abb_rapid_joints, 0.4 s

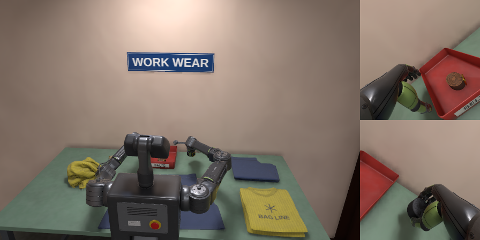R joints 93 26 -97 66 -133 50 -117, 737 -162 112, 32 -1 -95, 94 -5 32, 50, tips 15 14 124, 21 78 125, 4 78 126, -12 71 122, -28 73 109. L joints 69 16 -43 63 31 -63 23, 734 140 117, 27 -4 -96, -95 12 -28, 82, tips 15 2 124, 21 -95 126, 4 -95 126, -12 -96 122, -27 -94 107. Torso joints 332. Base. Camera -865 -206 994, 92 7 -37, 8 -100 0
T_ROB_R: MoveAbsJ [93.0,26.0,-96.7,66.1,-132.8,49.8,-117.3], vmax, fine, tool0;
T_ROB_R: g_MoveTo 49.6;
T_ROB_R: Set_thumb [15.3,13.7,124.3];
T_ROB_R: Set_index [21.2,78.4,125.5];
T_ROB_R: Set_middle [3.7,78.0,125.5];
T_ROB_R: Set_ring [-12.3,70.8,121.7];
T_ROB_R: Set_little [-27.7,72.7,109.1];
T_ROB_L: MoveAbsJ [69.0,16.5,-42.5,63.0,30.9,-63.4,22.8], vmax, fine, tool0;
T_ROB_L: g_MoveTo 82.4;
T_ROB_L: Set_thumb [15.0,2.2,124.5];
T_ROB_L: Set_index [21.3,-95.4,125.7];
T_ROB_L: Set_middle [3.8,-95.0,125.5];
T_ROB_L: Set_ring [-12.4,-95.5,121.7];
T_ROB_L: Set_little [-27.0,-93.9,107.4];
Set_torso [332.0];
Set_base [0.0,0.0,0.0];

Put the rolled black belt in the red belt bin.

T_ROB_R: MoveAbsJ [91.5,19.2,-96.7,62.6,-139.5,47.4,-112.3], vmax, fine, tool0;
T_ROB_R: g_MoveTo 34.8;
T_ROB_R: Set_thumb [16.3,36.6,120.3];
T_ROB_R: Set_index [20.8,64.6,123.5];
T_ROB_R: Set_middle [4.7,70.7,124.4];
T_ROB_R: Set_ring [-12.4,71.4,121.7];
T_ROB_R: Set_little [-27.6,73.1,109.0];
T_ROB_L: MoveAbsJ [68.5,23.1,-41.6,64.5,33.8,-64.2,22.0], vmax, fine, tool0;
T_ROB_L: g_MoveTo 82.0;
T_ROB_L: Set_thumb [15.1,1.6,124.5];
T_ROB_L: Set_index [21.3,-95.1,125.7];
T_ROB_L: Set_middle [3.8,-94.8,125.5];
T_ROB_L: Set_ring [-12.4,-95.7,121.7];
T_ROB_L: Set_little [-27.6,-96.8,106.0];
